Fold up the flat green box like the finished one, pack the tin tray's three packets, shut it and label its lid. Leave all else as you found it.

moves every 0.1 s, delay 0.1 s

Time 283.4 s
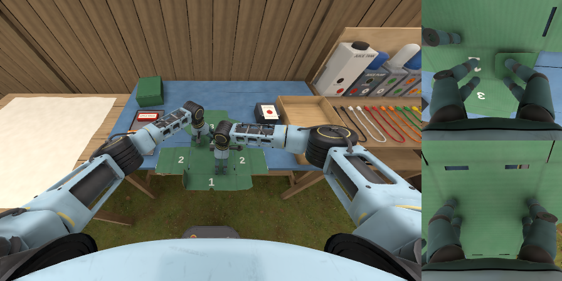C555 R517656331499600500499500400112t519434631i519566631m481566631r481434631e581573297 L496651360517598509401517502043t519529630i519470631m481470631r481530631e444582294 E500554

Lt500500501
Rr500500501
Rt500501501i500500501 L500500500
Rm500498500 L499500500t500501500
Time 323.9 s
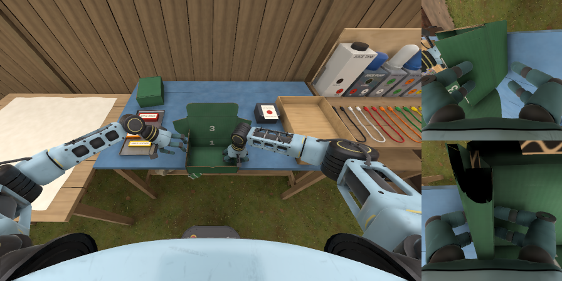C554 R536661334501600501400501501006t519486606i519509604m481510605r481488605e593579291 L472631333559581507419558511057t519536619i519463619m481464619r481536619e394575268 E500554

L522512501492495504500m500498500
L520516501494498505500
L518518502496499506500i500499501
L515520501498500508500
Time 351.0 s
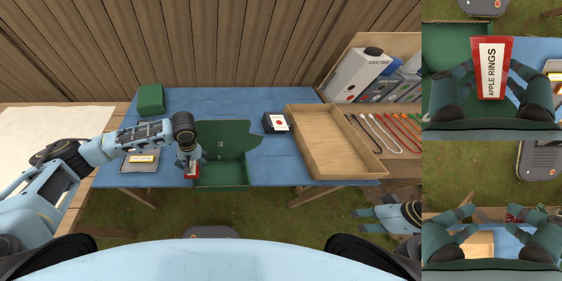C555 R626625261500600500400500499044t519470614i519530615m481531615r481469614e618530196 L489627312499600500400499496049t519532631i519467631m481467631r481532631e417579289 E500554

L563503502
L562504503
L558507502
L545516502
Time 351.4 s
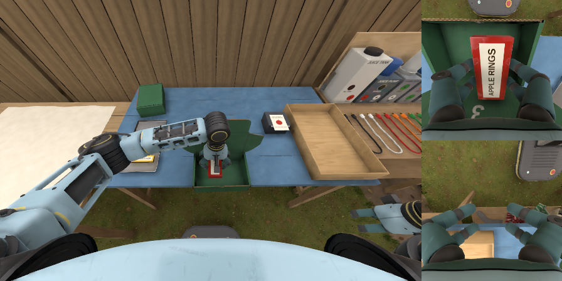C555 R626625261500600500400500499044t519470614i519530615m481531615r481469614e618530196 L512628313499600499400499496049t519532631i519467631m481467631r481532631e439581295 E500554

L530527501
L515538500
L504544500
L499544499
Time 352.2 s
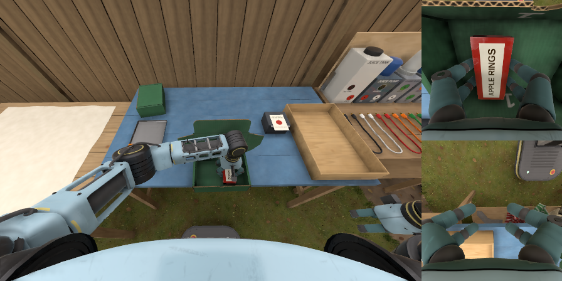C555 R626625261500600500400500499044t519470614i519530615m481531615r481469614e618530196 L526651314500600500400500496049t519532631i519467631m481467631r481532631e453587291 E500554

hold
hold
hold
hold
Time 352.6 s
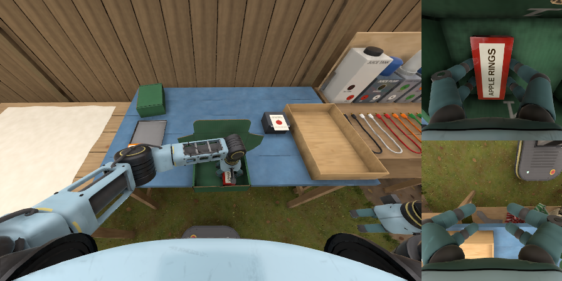C555 R626625261500600500400500499044t519470614i519530615m481531615r481469614e618530196 L526655314500600500400500496049t519532631i519467631m481467631r481532631e454588291 E500554

hold
L498499499
hold
L498499499
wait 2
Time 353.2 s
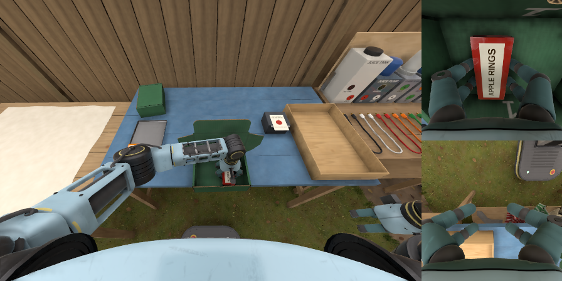C555 R626625261500600500400500499044t519470614i519530615m481531615r481469614e618530196 L525655314500600500400500496050t519533631i519467631m481467631r481533631e453588291 E500554

Lt500495499i500508499m500509499r500491498
Lt500501500i500501500m500501500r500501500
Lt500502500i500498500m500498500r500502500
Lt500504500i500496500m500496500r500504500
Lt500510500i500489500m500489500r500510500
Lt500512500i500488500m500488500r500512500
Lt500508500i500492500m500492500r500509500
Lr500504500
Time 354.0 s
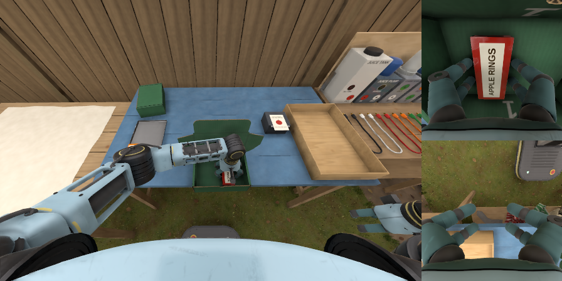C554 R626625261500600500400500499044t519470614i519530615m481531615r481469614e618530196 L525655314500600500400500496068t519542631i519458631m481458631r481541631e453588291 E500554

hold
hold
L499493500
L499481500
L499466499
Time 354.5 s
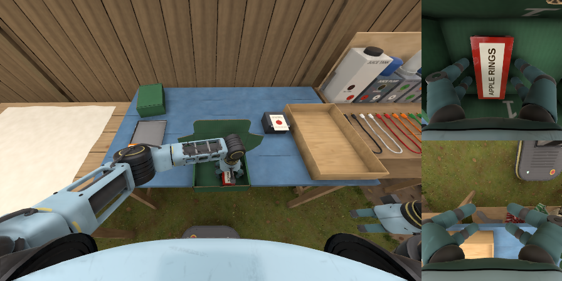C554 R626625261500600500400500499044t519470614i519530615m481531615r481469614e618530196 L525654314500600500400500496074t519545631i519455631m481455631r481545631e453587291 E500554

L499454499
L495448499
L489448499
L476458498
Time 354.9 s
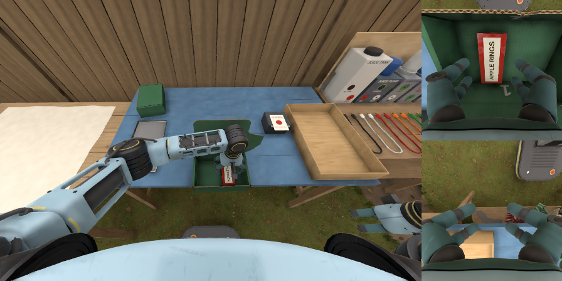C554 R626625261500600500400500499044t519470614i519530615m481531615r481469614e618530196 L525640314500600500400500496074t519545631i519455631m481455631r481545631e451583293 E500554

L460472497
L446485496
L437492495
L434496495
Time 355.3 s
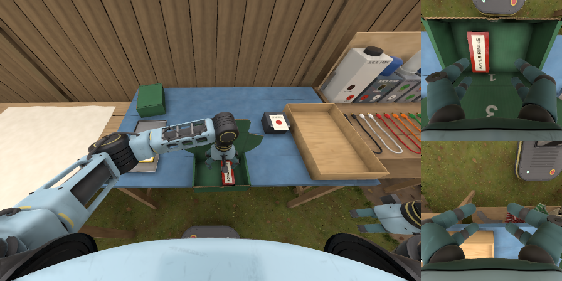C555 R625625261500600500400500499044t519470614i519530615m481531615r481469614e618530196 L513628314501600501400501496074t519545631i519455631m481455631r481545631e439581295 E500554

L433497496
L433498495e442490479
L433497495
L433497495
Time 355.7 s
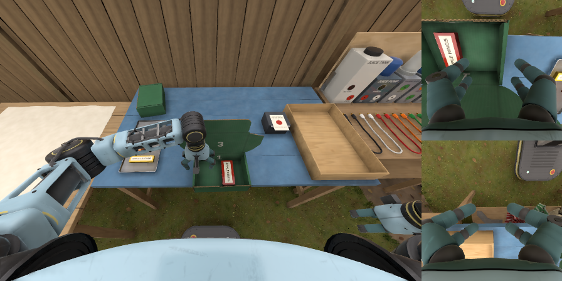C555 R626625261500600500400500499044t519470614i519530615m481531615r481469614e618530196 L491627312501600501400501496074t519545631i519455631m481455631r481545631e418579288 E500554

L433497495
L433497495
L433498494
L433498494500501501500
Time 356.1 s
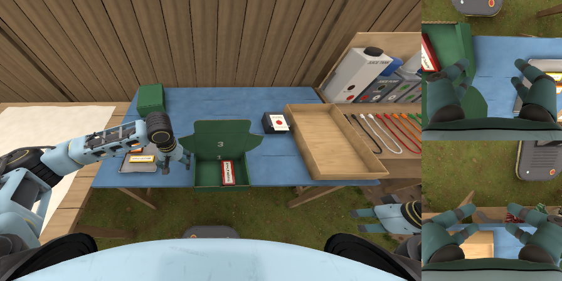C554 R626625261500600500400500499044t519470614i519530615m481531615r481469614e618530196 L468626311501600500400501496074t519545631i519455631m481455631r481545631e399574277 E500554

L433498493
L434497493
L435497492499501501500
L439497485
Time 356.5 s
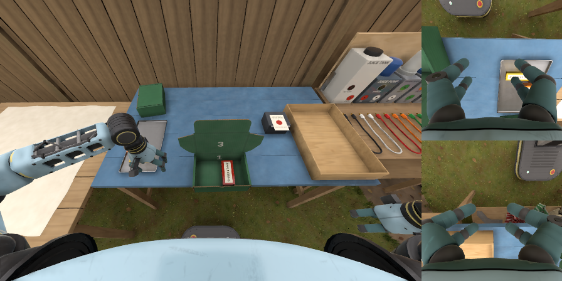C554 R626625261500600500400500499044t519470614i519530615m481531615r481469614e619530196 L445625309501600501400501497074t519545631i519455631m481455631r481545631e386565260 E500554

L445497476
L458498474
L476498482
hold
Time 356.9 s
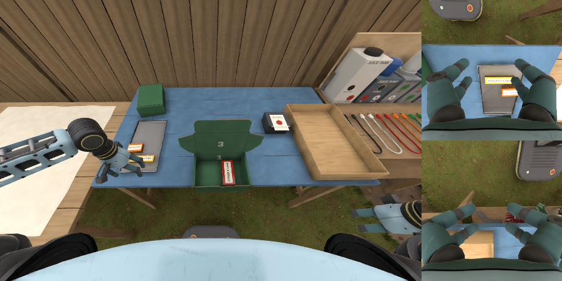C554 R626625261500600500400500499044t519470614i519530615m481531615r481469614e619530196 L426624302500600500400500498074t519545631i519455631m481455631r481545631e379553243 E500554

hold
hold
hold
hold
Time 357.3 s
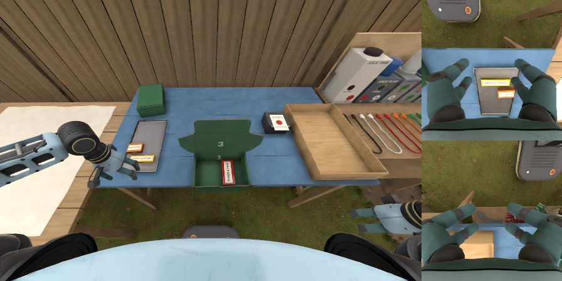C554 R626625261500600500400500499044t519470614i519530615m481531615r481469614e619530196 L423624300500600500400500498074t519545631i519455631m481455631r481545631e379551241 E500554

hold
L501501500
hold
hold
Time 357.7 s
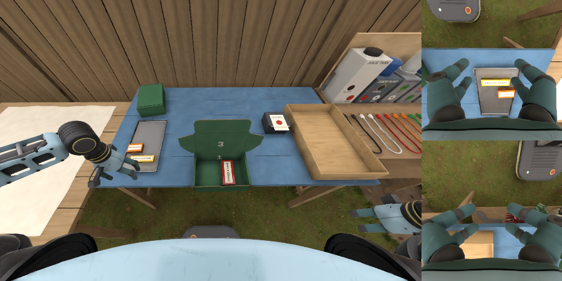C554 R626625261500600500400500499044t519470614i519530615m481531615r481469614e619530196 L423624300500600500400500498074t519545631i519455631m481455631r481545631e379551241 E500554

hold
hold
B504500500
B513501499
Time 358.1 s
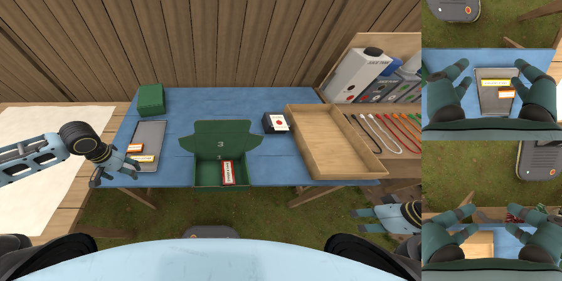C554 R626625261500600500400500499044t519470614i519530615m481531615r481469614e619530196 L424624300500600500400500498074t519545631i519455631m481455631r481545631e379552241 E500554

B521502499
L499501504500501500500 B520503499
B511502500
hold
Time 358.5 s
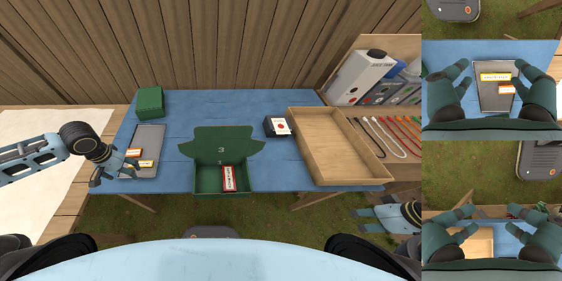C555 R626625261500600499400500499044t519470614i519530615m481531615r481469614e619530194 L424625300500600500400500499074t519545631i519455631m481455631r481545631e379551239 E500554

hold
hold
hold
hold
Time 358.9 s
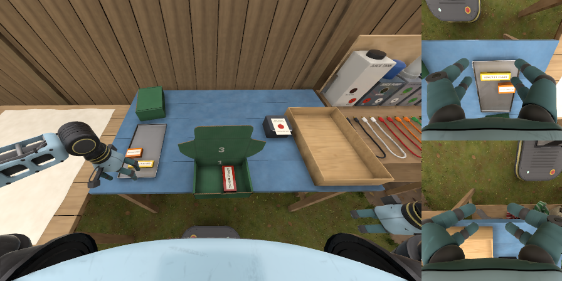C554 R626625262500600500400500499044t519470614i519530615m481531615r481469614e618530198 L423624301500600501400500499074t519545631i519455631m481455631r481545631e379551242 E500554

hold
hold
hold
hold
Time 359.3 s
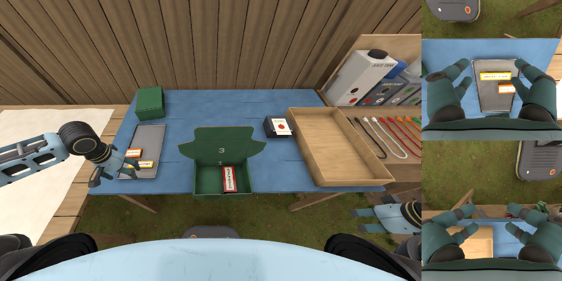C555 R626625261500600500400500499044t519470614i519530615m481531615r481469614e619530196 L424624300500600500400500499074t519545631i519455631m481455631r481545631e379551241 E500554

hold
hold
L497501508500493500500
L494501514500485500500
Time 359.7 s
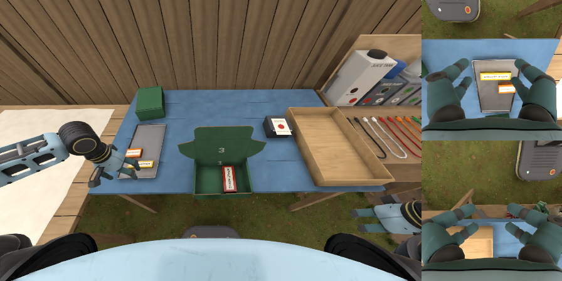C554 R626625261500600500400500499044t519470614i519530615m481531615r481469614e619530196 L423624300500600500400500499074t519545631i519455631m481455631r481545631e379551241 E500554

L492502519500480500500
L492502519500479500500
L492502518500478500500
L493502517500478500500
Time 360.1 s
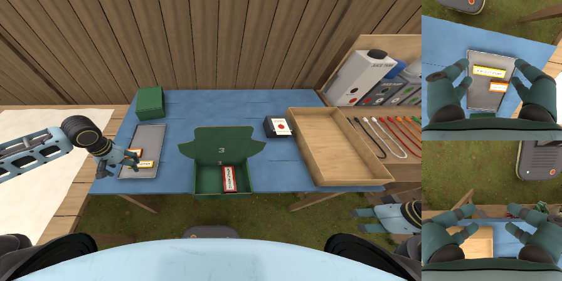C554 R626625261500600500400500499044t519470614i519530615m481531615r481469614e619530196 L421625307500600500403500476074t519545631i519455631m481455631r481545631e380554244 E500554

L493501517501478500500
L493501517501479500500
L492500518501479500500
L492500518500479500500
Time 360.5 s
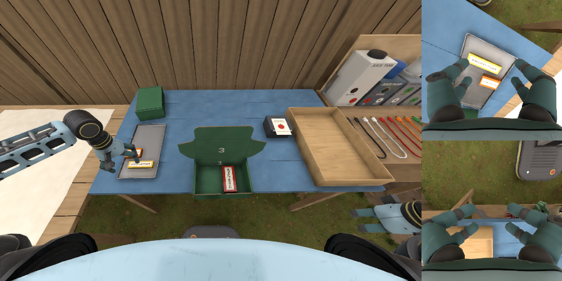C554 R626625261500600500400500499044t519470614i519530615m481531615r481469614e619530196 L418626313500600500413500451074t519545631i519455631m481455631r481545631e380556248 E500554

L492500518500478500500
L493500518500478500500
L493500519500479501500
L492499519501479501500
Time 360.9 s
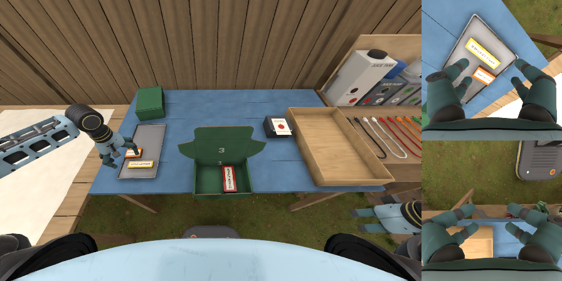C554 R626625261500600500400500499044t519470614i519530615m481531615r481469614e619530196 L415626320500600499429500429074t519545631i519455631m481455631r481545631e382559252 E500554

L492500519501479500500
L492500518501479500500
L492500518500478500500
L493499518500478500500
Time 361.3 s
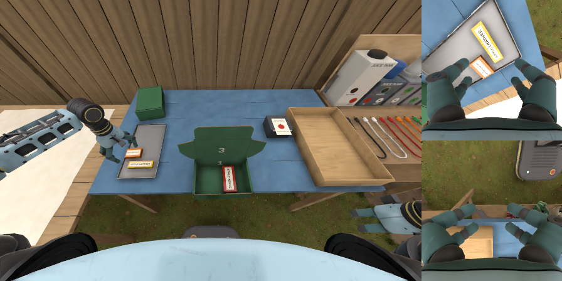C554 R626625261500600500400500499044t519470614i519530615m481531615r481469614e619530196 L413626327500600500450500414074t519545631i519455631m481455631r481545631e383562256 E500554

L493499518501478500500
L492500518501479501500
L492502518501479501500
L492504518500479500500
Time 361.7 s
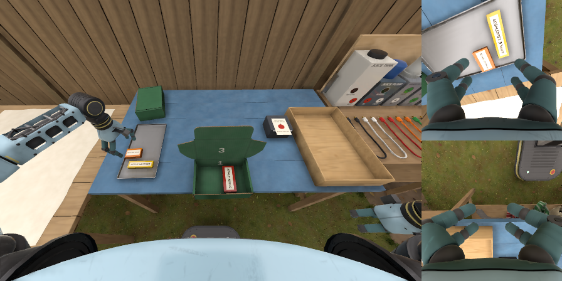C554 R626625261500600500400500499044t519470614i519530615m481531615r481469614e619530196 L410626333500600500474500403074t519545631i519455631m481455631r481545631e386564260 E500554

L492507518500479500500
L493509517500480500500e508503513
L495507511501486501500e505501509
L498503505
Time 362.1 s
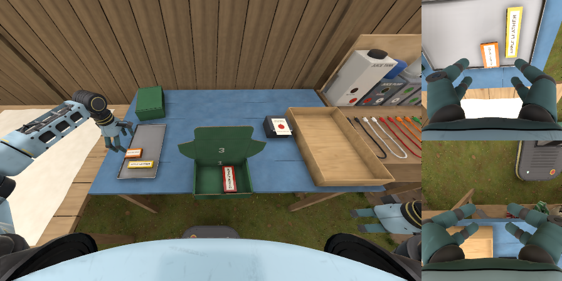C555 R626625261500600500400500499044t519470614i519530615m481531615r481469614e619530196 L407629340501600499499499400074t519545631i519455631m481455631r481545631e389566266 E500554

hold
L500499499
L500499499500500500500
hold
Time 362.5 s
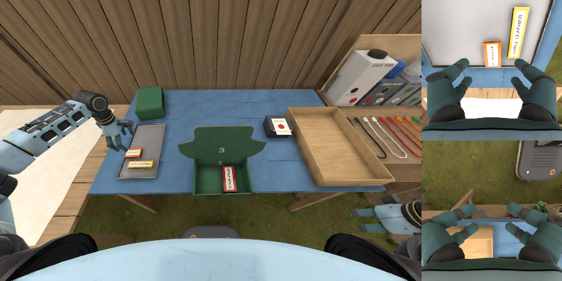C554 R626624261500600500400500499044t519470614i519530615m481531615r481469614e619530196 L407629341500600500503500400074t519545631i519455631m481455631r481545631e389566267 E500554

L500502499t500494500i500505500m500505500r500495500
L499517498500498500500
L498534497500496500500t500494500i500505500m500505500
L498545497500496500500t500495500i500505500m500505500r500495500
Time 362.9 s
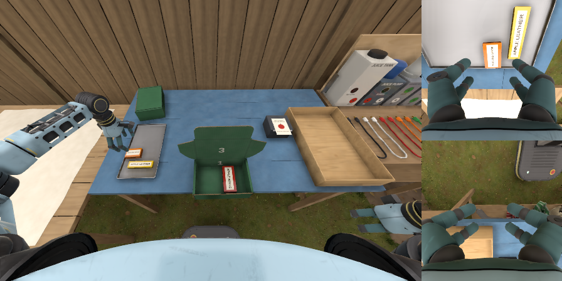C554 R626624261500600500400500499044t519470614i519530615m481531615r481469614e619530196 L407632340500600499504499400066t519541631i519458631m481458631r481542631e389567267 E500554

L499547497501496500500t500499500i500501500m500501500r500499500
L500543497t500495500i500507500m500507500r500493500
L500536498t500499500i500503500m500503500r500497500
L500526498t500495500i500507500m500507500r500494500
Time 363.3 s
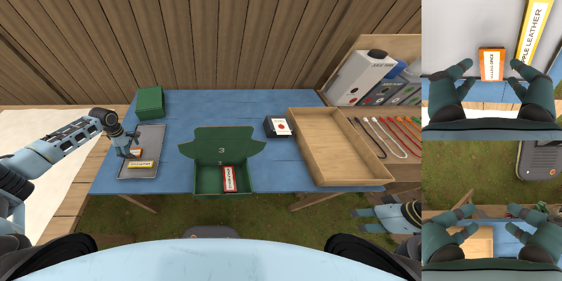C555 R626624261500600500400500499044t519470614i519530615m481531615r481469614e619530196 L407648340500600500508500400058t519536631i519463631m481462631r481538631e392572267 E500554

L500518499t500501500i500500501m500500499r500500499
L500510499i500499500m500499500r500501500
hold
Lr500501500
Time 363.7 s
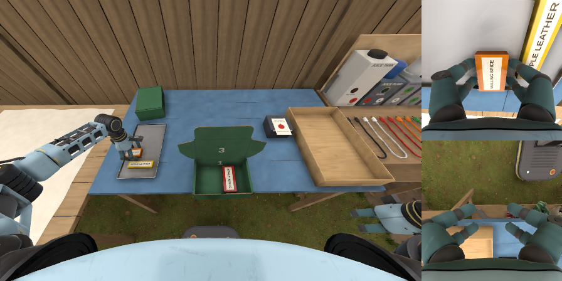C554 R626624261500600500400500499044t519470614i519530615m481531615r481469614e619530196 L406655340500600500508500400056t519536631i519464631m481464631r481536631e394575268 E500554

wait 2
Lt500489500i500511500m500510500r500490500
Lt500496500i500506500m500506500r500494500
Lt500496500i500504500m500504500r500496500
Lt500499500i500502500m500502500r500498500
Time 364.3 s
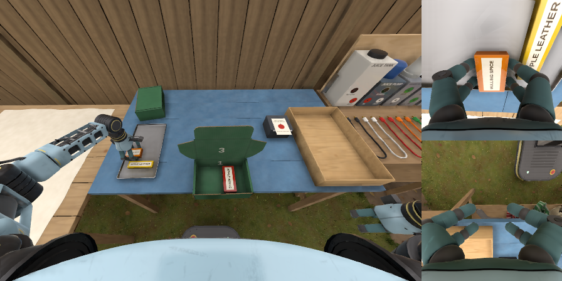C554 R626624261500600500400500499044t519470614i519530615m481531615r481469614e619530196 L406655340500600500508500400047t519531631i519468631m481468631r481532631e394575268 E500554

Lt500493499i500509498m500508498r500492498
Lt500489498i500515497m500515497r500485497
Lt500488498i500518496m500518496r500482496
hold
L500492499
L500479499t500490498i500518496
L500463499
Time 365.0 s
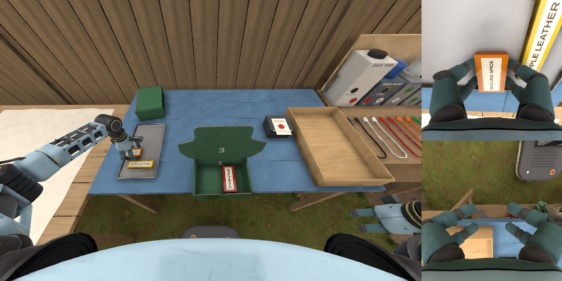C555 R626624261500600500400500499044t519470614i519530615m481531615r481469614e619530196 L406654340500600500508500400044t519529631i519469631m481470631r481530631e394575268 E500554

L500451499500501500500
L501447497500504500500
L503450493499508500500
L504458488499513500500
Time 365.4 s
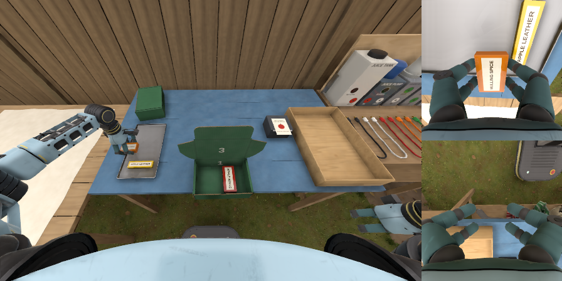C554 R626624261500600500400500499044t519470614i519530615m481531615r481469614e619530196 L407639340500600501507501400044t519530631i519469631m481470631r481530631e390570266 E500554

L506468484499518499500
L507478482500522499500
L508487481499523500500
L509494481499523500500
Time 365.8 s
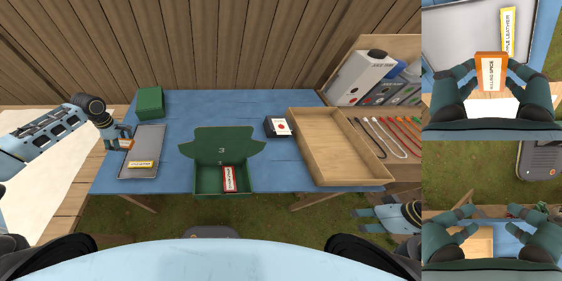C554 R626624261500600500400500499044t519470614i519530615m481531615r481469614e619530196 L409627335500600500487500401044t519530631i519469631m481470631r481530631e387565262 E500554

L508498481499523500500e494491490
L508499481500523499500
L508499481500523499500
L508500481500523500500
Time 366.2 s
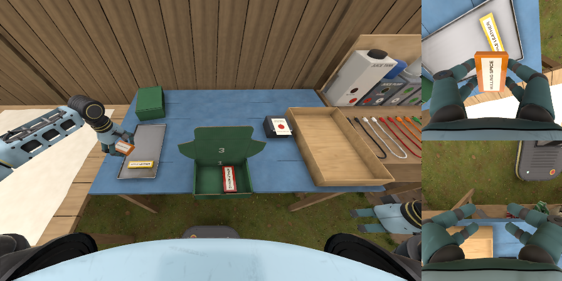C554 R626625261500600500400500499044t519470614i519530615m481531615r481469614e619530196 L412626329500600500460500408044t519530631i519469631m481470631r481530631e384562258 E500554

L508500481500523500500
L509500481499523500500
L508499481499522500500
L509499481500523500500
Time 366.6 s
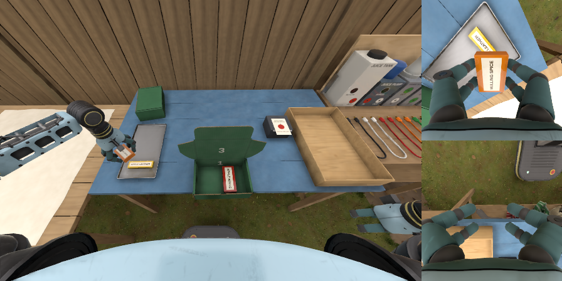C554 R626625261500600500400500499044t519470614i519530615m481531615r481469614e619530196 L415626322500600500436500423044t519530631i519469631m481470631r481530631e382560254 E500554

L508499481500523500500
L508499481500523499500
L508499480499522499500
L508500481499522500500
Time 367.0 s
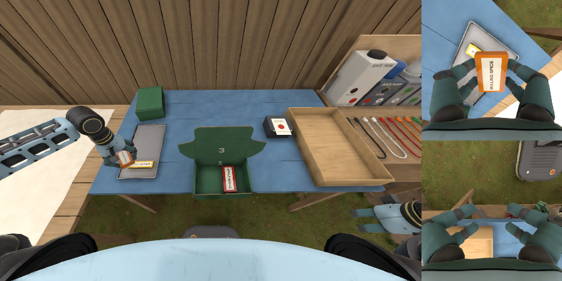C554 R626625261500600500400500499044t519470614i519530615m481531615r481469614e619530196 L418626316500600500417500444044t519530631i519469631m481470631r481530631e381558250 E500554

L508500481500523500500
L508499481500523500500
L508498481500523500500
L509497481500523500500
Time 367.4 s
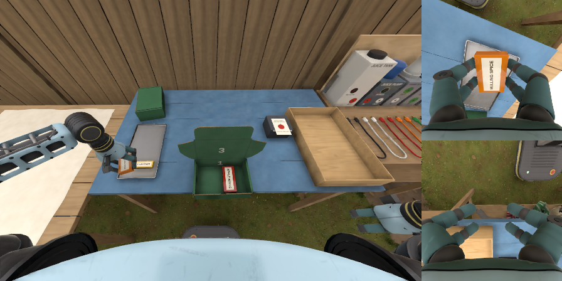C554 R626625261500600500400500499044t519470614i519530615m481531615r481469614e619530196 L421626310500600500405500469044t519530631i519469631m481470631r481530631e380556246 E500554

L508496481499523500500
L507497484499518499500
L504498490499511499500
L502499496
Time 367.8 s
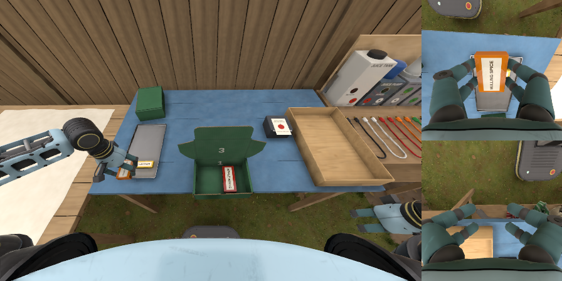C554 R626625261500600500400500499044t519470614i519530615m481531615r481469614e619530196 L424625303500600500400500496044t519530631i519469631m481470631r481530631e379553243 E500554

L500499499500501500500
hold
hold
B496498501
B486491502
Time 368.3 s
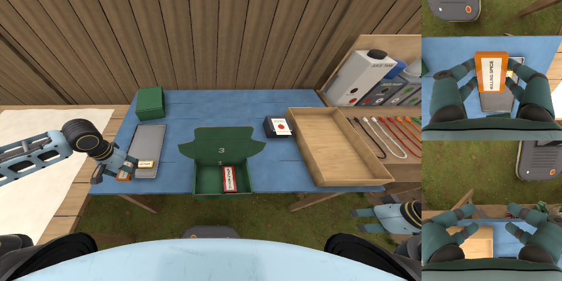C554 R626625261500600500400500499044t519470614i519530615m481531615r481469614e619530196 L424625302500600500400500500044t519530631i519469631m481470631r481530631e379553243 E500554

L500499498 B473483504
B463477505
B461475506
B466478505
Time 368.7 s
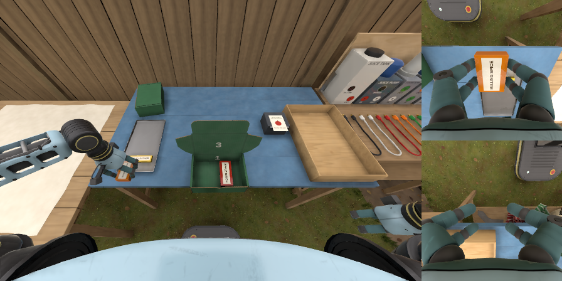C555 R626624260500600499400500499044t519470614i519530615m481531615r481469614e619530194 L425625301501600499400501499044t519530631i519469631m481470631r481530631e380552241 E500554

B478486503
hold
hold
hold
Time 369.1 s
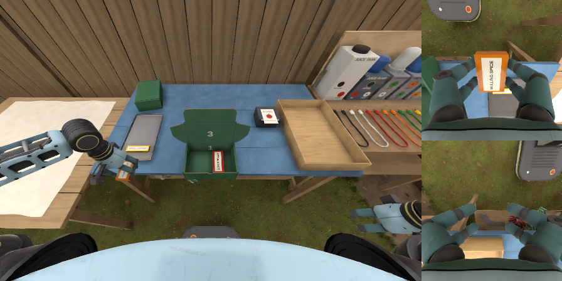C554 R625625263500600500400500499044t519470614i519530615m481531615r481469614e617531199 L423624304500600500400500499044t519530631i519469631m481470631r481530631e377553246 E500554

hold
hold
hold
hold
